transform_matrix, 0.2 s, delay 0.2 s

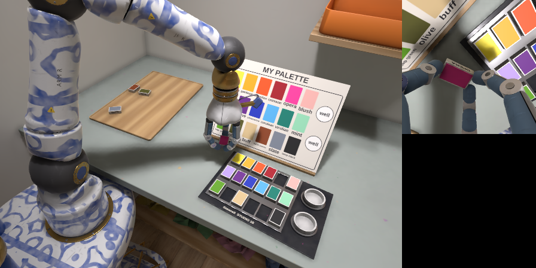R 333 -278 54, -1 -5 -100, -99 -16 1, 31, tips 0 -45 147, 11 7 148, -11 7 147. Base. Camera -199 -407 540, 72 26 -64, 37 -93 4
matrix: 0.157 -0.988 -0.007 0.333 -0.986 -0.157 -0.049 -0.278 0.047 0.015 -0.999 0.054; gripper: 0.031; thumb: 0.000 -0.045 0.147; index: 0.011 0.007 0.148; middle: -0.011 0.007 0.147
base: 0.000 0.000 0.000

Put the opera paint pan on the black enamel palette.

matrix: -0.037 -0.999 -0.021 0.305 -0.997 0.038 -0.061 -0.376 0.062 0.018 -0.998 0.054; gripper: 0.016; thumb: 0.000 -0.039 0.146; index: 0.009 0.002 0.146; middle: -0.009 0.003 0.145
